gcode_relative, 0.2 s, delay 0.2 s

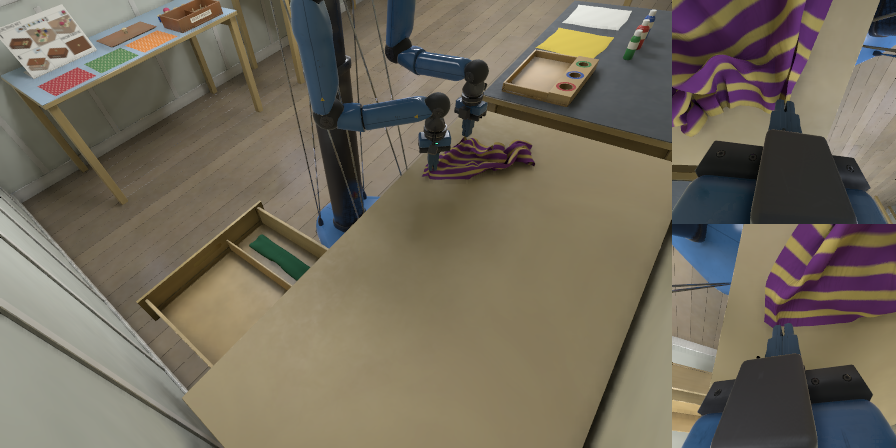R 340 -40 852, 0 0 -100, 80 60 0, 4. L 348 182 851, 0 0 -100, -99 14 0, 2. Base. Camera 811 -938 1698, -50 45 -74, 76 64 -13

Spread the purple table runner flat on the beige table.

T1 G91 G1 X0.0 Y0.0 Z0.0 A0.0 B0.0 C0.0 S0.0
T2 G91 G1 X0.0 Y0.0 Z0.0 A0.0 B0.0 C0.0 S0.0
